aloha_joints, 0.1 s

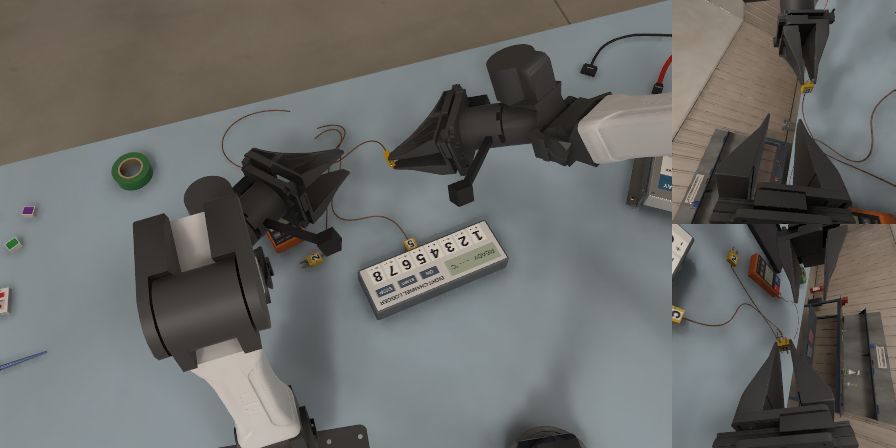R joints 36 24 112 -16 62 82, 410 97 962, 35 83 -43, 27 35 90, 15. L joints -8 10 155 -69 36 97, 402 181 982, 68 -73 -6, -20 -10 -98, 36. Camera -81 196 1670, 50 0 -87, -14 -99 -8
[-0.133, 0.180, 2.712, -1.211, 0.623, 1.692, 0.48, 0.622, 0.412, 1.947, -0.283, 1.077, 1.428, 0.20]

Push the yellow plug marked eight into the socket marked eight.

[-0.099, 0.188, 2.705, -1.216, 0.657, 1.697, 0.47, 0.578, 0.492, 1.957, -0.585, 0.862, 1.535, 0.06]
